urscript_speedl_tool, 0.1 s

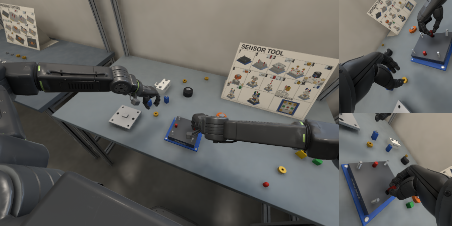R 114 527 344, -1 100 8, -13 -8 99, 3, tips 13 29 104, 20 44 105, 5 46 105, -9 36 47, -18 35 43. L -77 462 424, 1 100 0, -79 1 -61, 24, tips 13 -21 104, 20 -57 106, 5 -58 105, -8 -34 55, -18 -33 50. Base. Head 22 50. Camera 594, 0 77 64, 100 0 0

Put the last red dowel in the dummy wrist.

speedl(in_tool([-0.006, -0.017, 0.003, 0.19, -0.02, 0.00]), a=5) # right
rq_move(255) # right
set_thumb([0.000, 0.000, 0.000]) # right
set_index([0.000, 0.000, 0.000]) # right
set_middle([0.000, 0.000, 0.000]) # right
set_ring([0.000, 0.000, 0.000]) # right
set_little([0.000, 0.000, 0.000]) # right
speedl(in_tool([0.000, 0.000, 0.000, 0.00, 0.00, 0.00]), a=5) # left
rq_move(177) # left
set_thumb([0.000, 0.000, 0.000]) # left
set_index([0.000, 0.000, 0.000]) # left
set_middle([0.000, 0.000, 0.000]) # left
set_ring([0.000, 0.000, 0.000]) # left
set_little([0.000, 0.000, 0.000]) # left
set_base([0.000, 0.000, 0.00])
set_head([0.00, 0.00])
